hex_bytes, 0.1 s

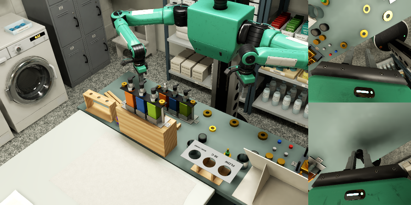R -155 1107 1504, 0 100 -1, -37 1 93, 20. L 348 931 1127, 0 100 0, -17 0 98, 32. Base. Camera 1162, -5 65 76, 100 7 0

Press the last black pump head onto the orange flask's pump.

7E27A16E38027FC7E5E7F800800800800800800B4E800800800
